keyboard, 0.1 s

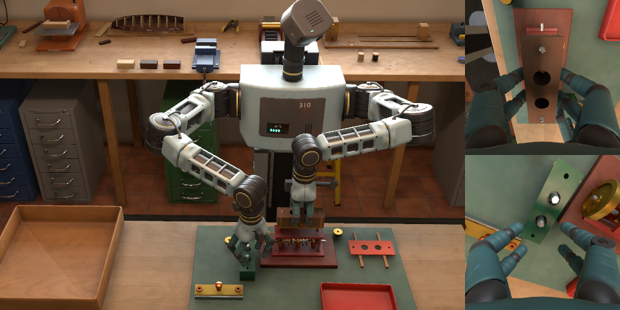R 48 1076 1030, 2 100 2, 88 -3 47, 48, tips 19 -33 131, 19 31 131, -19 31 131, -19 -31 131. L 187 1010 1109, 0 100 0, -2 0 -100, 34, tips 19 25 130, 19 -26 131, -19 -26 131, -19 25 130. Base. Camera 2026, 0 59 81, 100 0 0

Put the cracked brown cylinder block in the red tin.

R> a1 w7 e6 z6 L> r19 x15
